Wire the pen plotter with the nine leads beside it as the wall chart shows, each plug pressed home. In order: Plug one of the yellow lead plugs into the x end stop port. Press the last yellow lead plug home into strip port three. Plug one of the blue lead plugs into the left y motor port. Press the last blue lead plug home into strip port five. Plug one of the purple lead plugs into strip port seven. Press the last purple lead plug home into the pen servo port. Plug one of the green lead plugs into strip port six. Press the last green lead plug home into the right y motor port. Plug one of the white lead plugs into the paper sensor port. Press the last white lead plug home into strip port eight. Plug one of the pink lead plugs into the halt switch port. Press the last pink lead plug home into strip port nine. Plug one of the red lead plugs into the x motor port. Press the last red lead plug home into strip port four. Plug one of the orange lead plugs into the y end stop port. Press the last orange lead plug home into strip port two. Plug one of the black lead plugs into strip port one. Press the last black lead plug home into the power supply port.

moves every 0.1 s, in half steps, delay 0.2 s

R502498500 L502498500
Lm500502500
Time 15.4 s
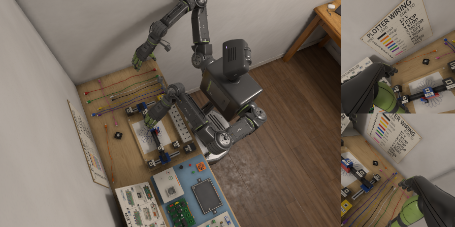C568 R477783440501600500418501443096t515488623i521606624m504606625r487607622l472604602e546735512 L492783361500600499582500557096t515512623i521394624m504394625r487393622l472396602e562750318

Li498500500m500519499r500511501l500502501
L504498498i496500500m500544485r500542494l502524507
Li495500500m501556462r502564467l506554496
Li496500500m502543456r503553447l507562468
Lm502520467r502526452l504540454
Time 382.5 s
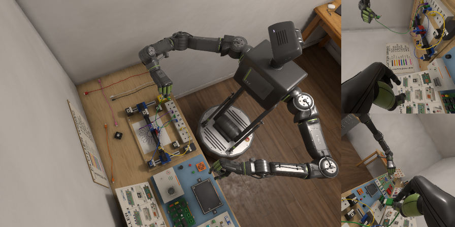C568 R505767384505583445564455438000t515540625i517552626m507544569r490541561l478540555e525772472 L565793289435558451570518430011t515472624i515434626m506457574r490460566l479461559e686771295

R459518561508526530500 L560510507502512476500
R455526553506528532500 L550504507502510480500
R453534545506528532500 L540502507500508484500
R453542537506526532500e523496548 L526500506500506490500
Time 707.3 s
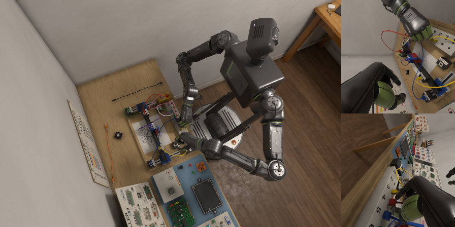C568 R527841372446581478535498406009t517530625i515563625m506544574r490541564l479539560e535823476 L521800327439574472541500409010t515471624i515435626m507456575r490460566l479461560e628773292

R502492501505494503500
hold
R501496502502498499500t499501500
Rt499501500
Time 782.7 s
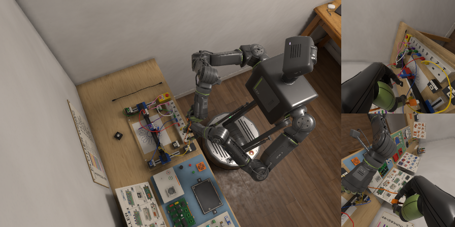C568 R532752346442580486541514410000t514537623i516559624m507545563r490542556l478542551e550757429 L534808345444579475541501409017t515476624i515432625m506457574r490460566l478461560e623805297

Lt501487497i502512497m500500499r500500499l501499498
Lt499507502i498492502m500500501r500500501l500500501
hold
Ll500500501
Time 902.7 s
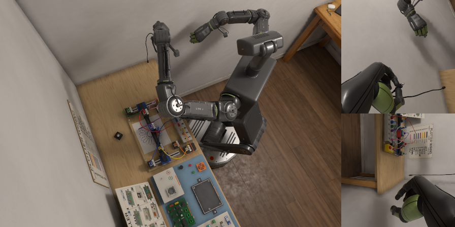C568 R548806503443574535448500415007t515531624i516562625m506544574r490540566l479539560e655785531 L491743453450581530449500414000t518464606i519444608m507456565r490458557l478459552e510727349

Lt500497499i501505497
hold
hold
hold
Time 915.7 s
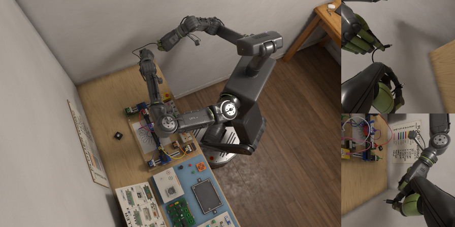C568 R498771460442574535449500414000t514540625i516552626m506544568r490541561l478540555e576782509 L469783446437568537449500414000t517464606i519444608m507456565r490458557l478459552e505748336

R501428492496500494500 L518568521506502508500e490522518
R496440492498500495500 L524558523504502508500e489526519
R491448490498500495500 L528552522504500508500
R487456489 L530542523
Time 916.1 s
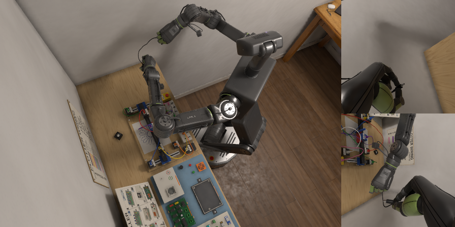C568 R498755458446578532449500414000t514540625i516552626m506544568r490541561l478540555e572766507 L471800450433562540448500414000t517464606i519444608m507456565r490458557l478459552e503753338

R484464490498500499500 L530534523502500505500
R486472493498500499500 L528524522502500505500
R487478494498500499500 L527518520
R489482494 L526512517501500503500
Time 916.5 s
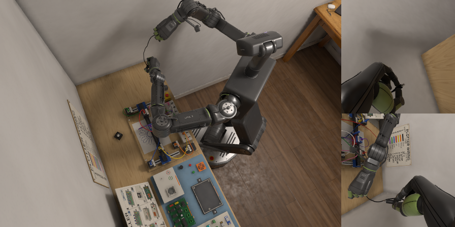C568 R494747456449580531449500414000t514541625i516552626m506544568r490541561l478540555e569758501 L476809455431559542449500414000t517464606i519444608m507456565r490458557l478459552e501762341

R491486495500500500500 L523510514
R492490497 L518506510
R496494499 L512502508
R500496500 L509500505
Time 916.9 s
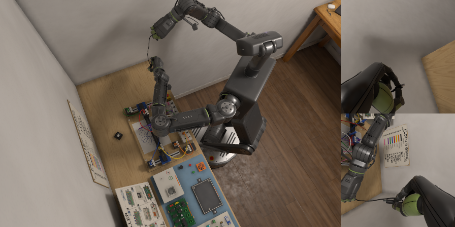C568 R491744455449581530449500414000t514541625i516552626m506544568r490541561l478540555e567754498 L481812458430558542449500414000t517464606i519444608m507456565r490458557l478459552e500768344

hold
hold
hold
hold
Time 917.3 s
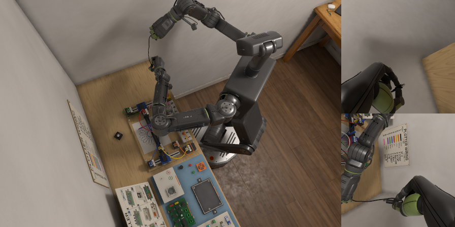C568 R490743455449581530449500414000t514541625i516552626m506544568r490541561l478540555e567753497 L482812459430558542449500414000t517464606i519444608m507456565r490458557l478459552e500770345

R504498501498500499500
L503498503
hold
hold
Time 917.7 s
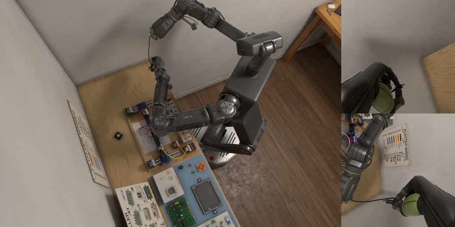C568 R490743455449581530449500414000t514540625i516552626m506544568r490541561l478540555e567753497 L482812459430558542449500414000t517464606i519444608m507456565r490458557l478459552e500770345

L504498501
hold
Lt501497499i500503498
Lt500499500i500501500
Lt500501500i500499500
Lt500503500i500497500
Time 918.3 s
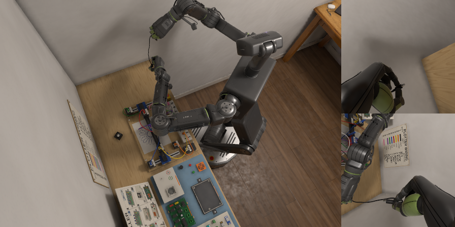C568 R490743454449581530449500414000t514540625i516552626m506544568r490541561l478540555e567753497 L482812459430558542449500414000t517464606i519444608m507456565r490458557l478459552e500770345

Lt500505500i500495500
Lt500511501i499488500m500501504r500501504l500502502
Lt500508501i499490500m500500506l501502503
Lt500505500m500501507l501502503
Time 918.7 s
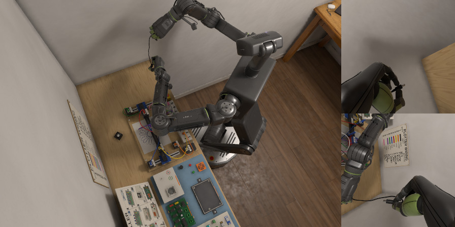C568 R490743454449581530449500414000t514540625i516552626m506544568r490541561l478540555e567753497 L482812460430558542449500414003t517467607i519442608m507456565r490458557l478459552e500770345

Li499498500m499500506r500500502l500500505
Lr500500502l500500504
L504496499r500500502
L512488496r500500502
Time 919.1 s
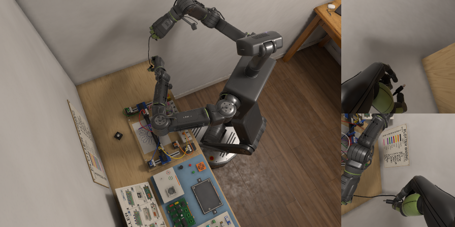C568 R490743454449581530449500414000t514540625i516552626m506544568r490541561l478540555e567753497 L482812460430558542449500414015t518475607i518432608m507457572r490459561l479461556e500770345

L521478488r500500502l500500501
L532468481497500497500
L537460473496500492500r500500502
L541460468493500489500r500501501
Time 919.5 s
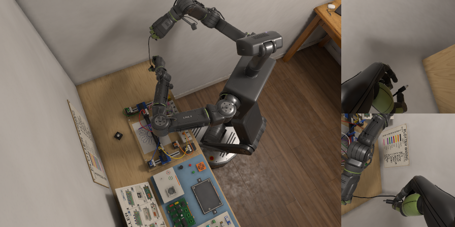C568 R490743455449581530449500414000t514540625i516552626m506544568r490541561l478540555e567753497 L484810458430558542449500414015t518475607i517432608m506457574r490459564l479461559e500769344

L539464467492500487500r500501501
L533470471492500487500
L525478477491500489500
L515488488
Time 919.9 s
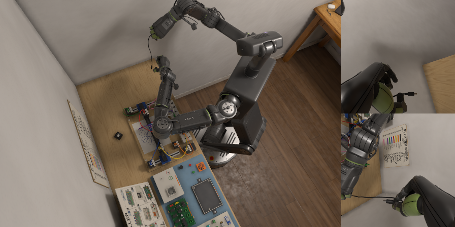C568 R490743454449581530449500414000t514540625i516552626m506544568r490541561l478540555e567753497 L492803452434564540449500414016t518475607i517432608m506457574r490459566l478461560e502762338

L507496498499500497500
L504498501
hold
hold
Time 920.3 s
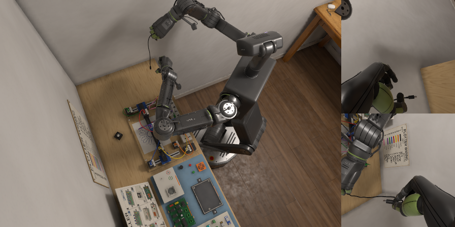C568 R490743455449581530449500414000t514540625i516552626m506544568r490541561l478540555e567753497 L495800448438569537449500414016t518475607i517432608m506457574r490460566l478461560e503759336

hold
hold
Li500500501
Lt500503505i499495507
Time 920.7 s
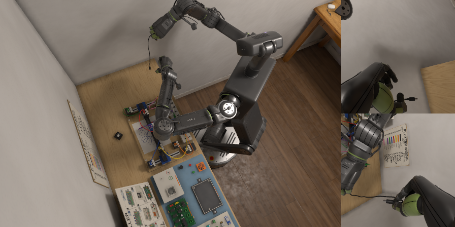C568 R490743455449581530449500414000t514540625i516552626m506544568r490541561l478540555e567753497 L495800448438569537449500414016t518475607i517432608m506457574r490460566l478461560e503759336

Lt500514515i497482516
Lt500527517i498470515
Lt500533511i499470508
Lt498525503
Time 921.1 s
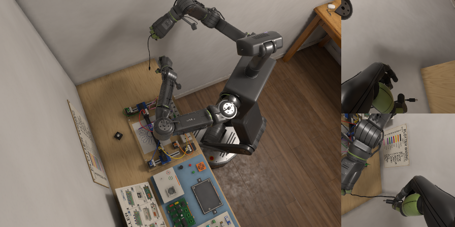C568 R490743455449581530449500414000t514540625i516552626m506544568r490541561l478540555e567753497 L495800448438569537449500414023t518479613i516425616m506457574r490460566l478461560e503759336

Li501492499
Lt498504499
hold
hold
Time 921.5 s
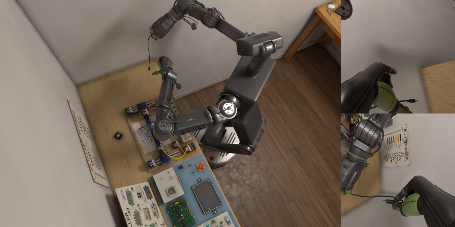C568 R490743455449581530449500414000t514540625i516552626m506544568r490541561l478540555e567753497 L495800448438569537449500414070t516511623i515395624m506457574r490460566l478461560e503759336

hold
hold
L501498503t500492501i500508501
L499498504t500489501i500512501
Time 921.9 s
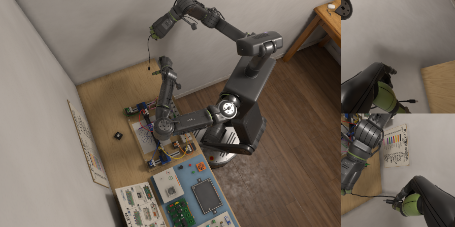C568 R490743455449581530449500414000t514540625i516552626m506544568r490541561l478540555e567753497 L495800448438569537449500414071t515512623i515395624m506457574r490460566l478461560e503759336

L496498505t500488501i500512501
L494498504t500488500
L494498504t499488500i499508499e499492508
L494498506t499487500i499510500
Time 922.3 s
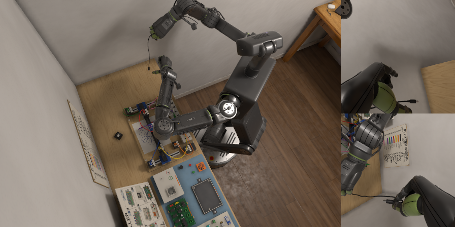C568 R490743454449581530449500414000t514540625i516552626m506544568r490541561l478540555e567753497 L494800449438569537448500414054t516502624i515408626m506457574r490460566l478461560e503759337

L496498507t500487500i500510500
L494498506t500489500i500511500
L494498506t501496500i501505500
L496498505t501481496i502521496m500500498r500500498l501500498
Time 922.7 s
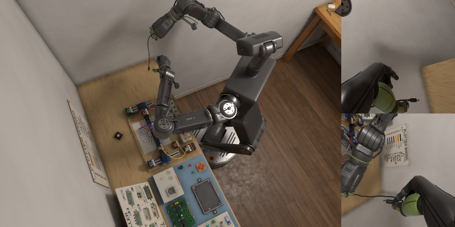C568 R490743454449581530449500414000t514540625i516552626m506544568r490541561l478540555e567753497 L492800450438569537449500414035t515487625i515418626m506457574r490460566l478461560e502758338

L499498504t500498500i500503500m500500501r500500501l501500500
L499498504t500489498i501514497m500500499r500500499l500500499
Lt499507501i499493501m500500502r500500501l500500501
Lm500500501
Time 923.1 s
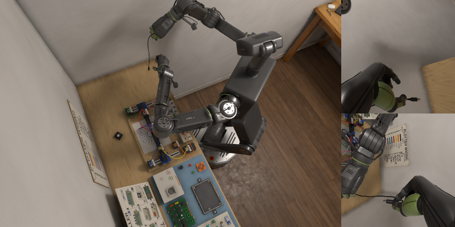C568 R490743455449581530449500414000t514540625i516552626m506544568r490541561l478540555e567753497 L490800451438569537449500414012t516473623i516434624m506457573r490460565l479461559e502757339

Lt500501501i499498501
Lt501489498i501511498m500500499r500500499l500500499
Lt500496500i499503500m500499500r500500501l501500500
Lt501490498i501508498m500500499r499500500
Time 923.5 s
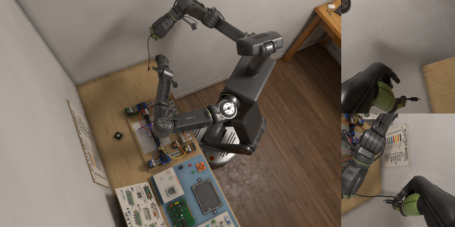C568 R490743455449581530449500414000t514540625i516552626m506544568r490541561l478540555e567753497 L490800451438569537449500414020t515478624i515428625m506457574r490460566l479461559e502757339

Lt502478493i503520493m500500497r500500498l500500498
Lt500496499i500505499m501500500r500500499l499500500
Lt501489497i502511497m500500498r500500498l500500498
Lt499515504i498486504m500500502r500500502l500500502
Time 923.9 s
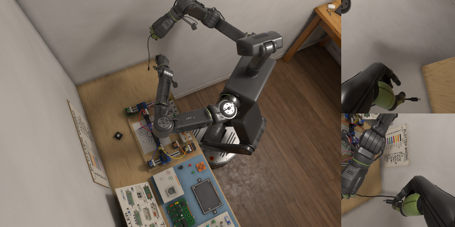C568 R490743455449581530449500414000t514540625i516552626m506544568r490541561l478540555e567753497 L490800451438569537449500414001t516465622i517441623m506457573r490460565l479461559e502757339

hold
Lt499517503i498484503m500500502
L503496499t499512501i498490501
L501496496i499494501
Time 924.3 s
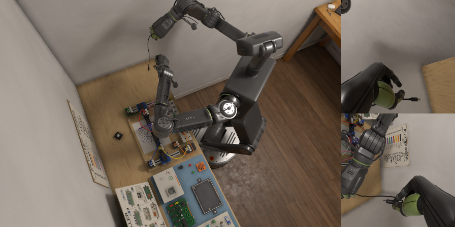C568 R490743455449581530449500414000t514540625i516552626m506544568r490541561l478540555e567753497 L490800451438569537449500414006t516468623i516437624m506457573r490460566l478461559e502757339

L501498492
L499498489
L499498489
L499498489
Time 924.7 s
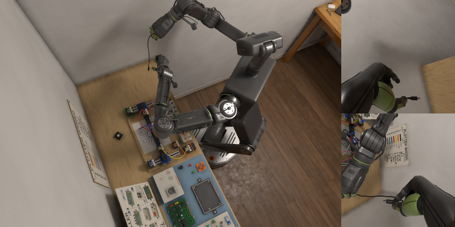C568 R490743455449581530449500414000t514540625i516552626m506544568r490541561l478540555e567753497 L490800450438569537449500414022t515479624i515428626m506457574r490460566l478461560e502757338

L498498487
L497496484
L499496485
L498498487
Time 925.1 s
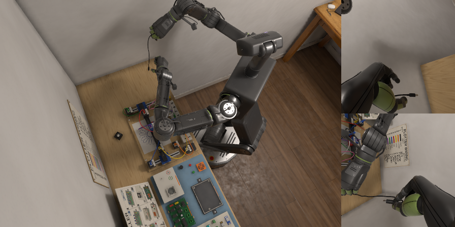C568 R490743454449581530449500414000t514540625i516552626m506544568r490541561l478540555e567753497 L489800447438569537449500414023t515480624i515427626m506457574r490460566l478461560e503758335

L499498489
L501498492
L500498494
L501498496
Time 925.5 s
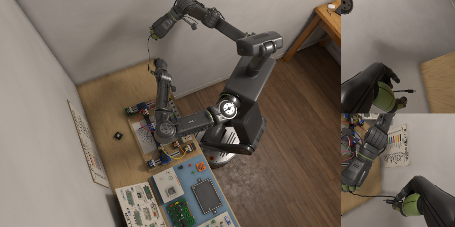C568 R490743454449581530449500414000t514540625i516552626m506544568r490541561l478540555e567753497 L488800444438569537449501414023t515480624i515427626m506457574r490460566l478461560e505758332

hold
L503498499
hold
hold
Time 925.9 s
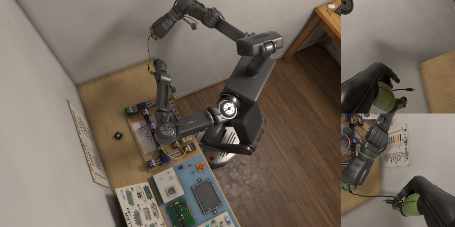C568 R490743455449581530449500414000t514540625i516552626m506544568r490541561l478540555e567753497 L487800443438569537448500414023t515480624i515427626m506457574r490460566l478461560e505758331

L503504510499498497500t500495500i500506499
L500510517497498497500
L496514524495500496500
L490518528495500496500t500496500
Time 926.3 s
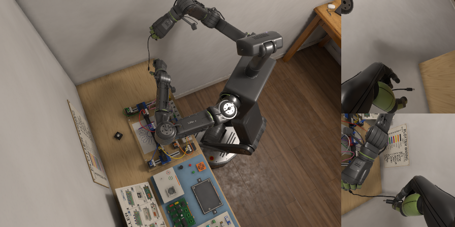C568 R490743454449581530449500414000t514540625i516552626m506544568r490541561l478540555e567753497 L487800444439570537449501414022t515479624i515428626m506457574r490460566l478461560e505758332

L488516528485500501500t501496499i501504499r500500499l501500499
L487514525474500508500t502482495i503518495m500500498r500500497l501500498
L490506524468498514500t501494499i501506499m499500500r500500499l500500499e489464568
L493506519465498515500t501482495i502516495m500500498r500500498l500500498e493462570
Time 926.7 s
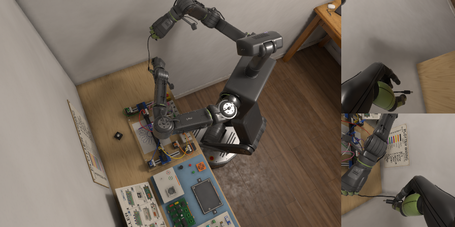C568 R490743455449581530449500414000t514540625i516552626m506544568r490541561l478540555e567753497 L485805449440573532449496414013t515473624i515433625m506457574r490460566l478461560e502757339

L493502514468500514500t499509503i498489503m500500502r500500502l500500501e497468564
L492504512473500512500
L492504512480498510500m500500502
R503498499 L492502510487500508500
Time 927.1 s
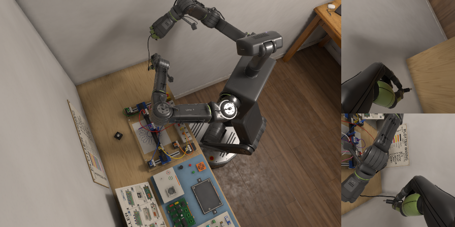C568 R490743455449581530449500414000t514540625i516552626m506544568r490541561l478540555e567753497 L482806452433573514451470418000t516460621i517446622m506457573r490460564l479461558e500750353

L496500507492500504500
L499498502
hold
hold
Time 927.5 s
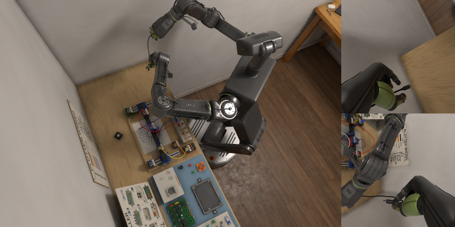C568 R490743455449581530449500414000t514540625i516552626m506544568r490541561l478540555e567753497 L479807454429570505454459422012t515472624i515434625m506457575r490460566l479461559e500748361

L505498498t500496500i500503500
L506498496t500495500
L503498497502500501500t500495500i500504500
L503498499t500495500i500504500
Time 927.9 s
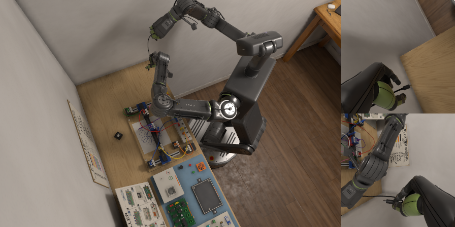C568 R490743454449581530449500414000t514540625i516552626m506544568r490541561l478540555e567753497 L479807454429570505454459422011t515472624i515434625m506457575r490460566l479461559e500748361

Lt499496500i500504500
Lt499496500i500504500
Lt500496500i501504500
Lt500496500i500504500
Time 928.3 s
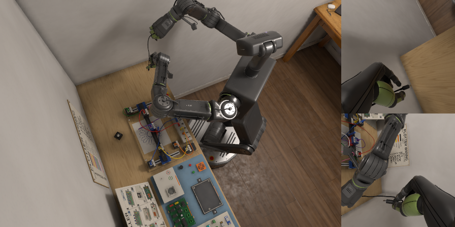C568 R490743454449581530449500414000t514540625i516552626m506544568r490541561l478540555e567753497 L480807453429570506454459421003t515466624i515439625m506457575r490460566l479461559e500748360

Lt500495500i500504500
Lt500495500i500504500
Lt500495500i501505500
Lt500494500i501505500
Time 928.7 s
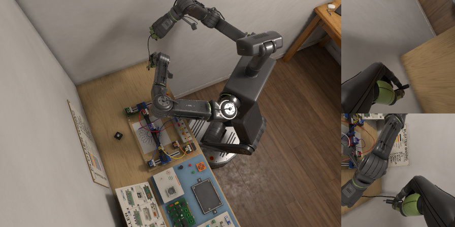C568 R490743454449581530449500414000t514540625i516552626m506544568r490541561l478540555e567753497 L480807453429570506454459421000t515461625i516443625m506457575r490460566l479461559e500748360

Lt500494499i501506499
Lt500493499i501507498
Lt500495498i500506498
Lt500491497i501510497m500500498r500500498l500500499
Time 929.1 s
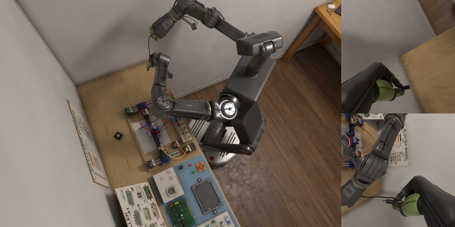C568 R490743454449581530449500414000t514540625i516552626m506544568r490541561l478540555e567753497 L479807453429570506454459421000t515459626i516445626m506457575r490460566l479461559e500748360

Lt501489496i502512496m500500497r500500497l501500497
Lm500500497
Lt501490497i502510497m500500497r500500497
Lt501493498i502508498m500500497r500500497l500500498
